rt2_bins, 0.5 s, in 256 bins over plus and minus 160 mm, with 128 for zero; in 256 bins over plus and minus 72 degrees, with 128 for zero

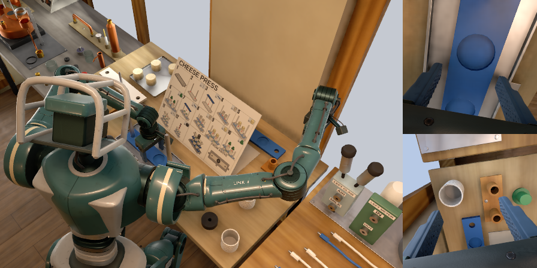R 416 -595 202, -5 -7 -100, -91 42 2, 76. L 336 -28 34, -1 1 -100, -87 49 1, 73. Base. Camera -423 -437 1213, 60 17 -78, 27 -96 0

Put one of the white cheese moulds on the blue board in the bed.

0 157 126 70 121 131 161 78 173 110 167 128 128 137 86 128 128 128
